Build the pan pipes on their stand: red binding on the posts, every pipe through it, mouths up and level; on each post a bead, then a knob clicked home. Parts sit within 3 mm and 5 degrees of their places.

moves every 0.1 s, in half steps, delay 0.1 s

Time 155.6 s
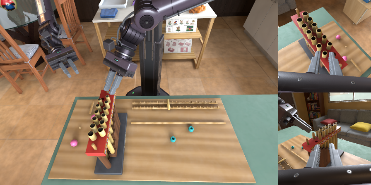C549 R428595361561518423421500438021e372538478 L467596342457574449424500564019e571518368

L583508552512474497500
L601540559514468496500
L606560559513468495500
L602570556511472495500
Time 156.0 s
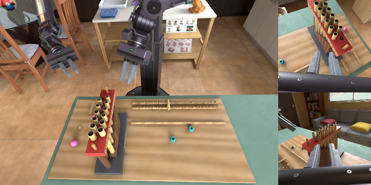C549 R428595361561518423422500438021e372538478 L486600353469579448412497548019e580522372

L599576553509474496500e545522529
L597580554507472497500e542520528
L592584552507472497500
L588588549507474495500
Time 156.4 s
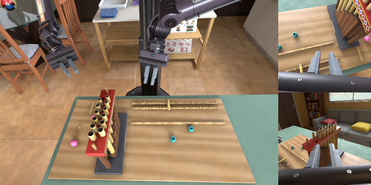C549 R428595361561518423422500438021e372538477 L507617365482584448404497528019e590527379

L584594544507472495500
L579598542505470496500
L560592533503478497500e491536504
L538580523502486499500e491544510
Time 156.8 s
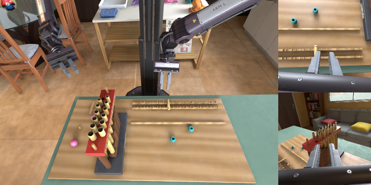C549 R428595361561518423421500438021e372538477 L525638374496586450400500507019e591533381

L521556513502492499500
L507530506
L500512500
hold
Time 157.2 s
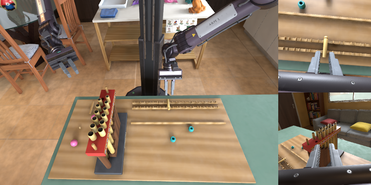C549 R428595361561518423421500438021e372538477 L528648376499587450400501502019e590538382

hold
hold
L501516502e497514503
L499534503499500503500e492526506
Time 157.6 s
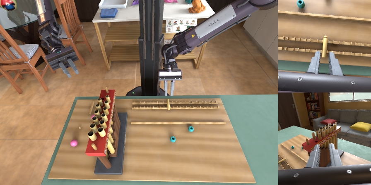C549 R428595361561518423422500438021e372538477 L528650376499587450400500502019e589539382

L499542503e484530504
L501542502e482530503
L501532502e490526507
L502520504500500500500e497518508
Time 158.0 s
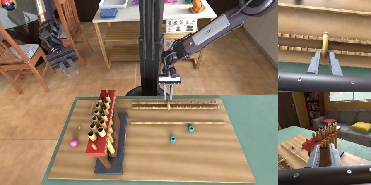C549 R428595361561518423421500438021e372538477 L528659376499587450400500502019e586545383

hold
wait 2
L501500502500500500481
hold
hold
